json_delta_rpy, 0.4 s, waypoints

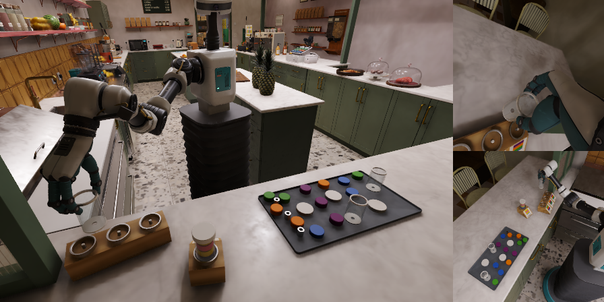R 520 -656 259, 0 0 -100, 67 -74 0, 44, tips 15 17 124, 24 76 125, 6 76 125, -10 43 56, -22 41 51. Base. Camera 1010 -606 580, -73 48 -48, 56 83 -2

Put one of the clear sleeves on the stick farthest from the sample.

{"arm": {"rotation": {"roll": -0.1, "pitch": 0.0, "yaw": 0.0}, "grip": 0.30, "thumb": {"thumb_x": 1.0, "thumb_y": 15.0, "thumb_z": -2.1}, "index": {"index_x": -1.2, "index_y": -8.1, "index_z": -1.1}, "middle": {"middle_x": 0.0, "middle_y": -7.2, "middle_z": -1.8}, "ring": {"ring_x": -0.1, "ring_y": 0.2, "ring_z": -0.1}, "little": {"little_x": 0.3, "little_y": 0.0, "little_z": -0.1}}, "base": {"forward": 0.0, "left": 0.0, "turn_left": -5.0}}
